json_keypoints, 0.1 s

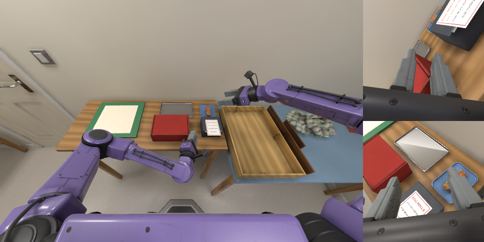R 607 -221 248, 46 68 -57, 82 -57 0, 70. L 460 -66 124, 94 -29 -20, -30 -37 -88, 25. Base. Head 0 52. Camera 126 0 666, 62 0 -78, 0 -100 0
{"right": {"points": [551.8, -302.8, 316.3, 570.0, -195.9, 247.9, 644.4, -246.9, 247.5]}, "left": {"points": [348.1, -31.3, 147.5, 453.5, -74.7, 103.6, 467.2, -58.1, 143.5]}, "base": [0.0, 0.0, 0.000], "head": [0.000, 0.901]}

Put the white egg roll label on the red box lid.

{"right": {"points": [551.5, -302.7, 316.3, 569.7, -195.8, 247.8, 644.2, -246.8, 247.6]}, "left": {"points": [333.6, -81.7, 136.7, 439.5, -121.9, 91.0, 451.6, -113.1, 133.8]}}
